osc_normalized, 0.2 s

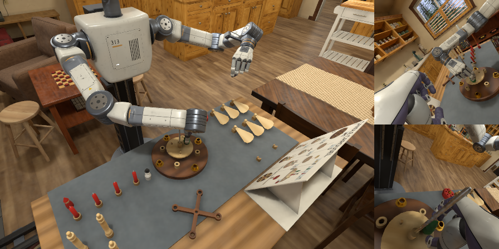R 541 33 113, -10 -5 -99, -71 71 4, 39, tips 15 20 125, 24 73 126, 6 73 125, -10 40 65, -22 39 59. L 517 295 290, 19 -36 -91, -43 81 -41, 18, tips 17 -24 107, 17 -70 108, 7 -44 74, -10 -40 66, -21 -39 59. Base. Camera 1019 -355 746, -57 46 -68, 61 79 2

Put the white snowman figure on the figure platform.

[0.039, -0.007, 0.177, 0.001, 0.001, -0.042, 0.19, 0.000, 0.000, 0.000, 0.000, 0.000, 0.000, 0.000, 0.000, 0.000, 0.000, 0.000, 0.000, 0.000, 0.000, 0.000, 0.000, 0.000, 0.000, 0.000, 0.000, 0.000, 0.62, 0.000, 0.000, 0.000, 0.000, 0.000, 0.000, 0.000, 0.000, 0.000, 0.000, 0.000, 0.000, 0.000, 0.000, 0.000, 0.000, 0.000, 0.000]
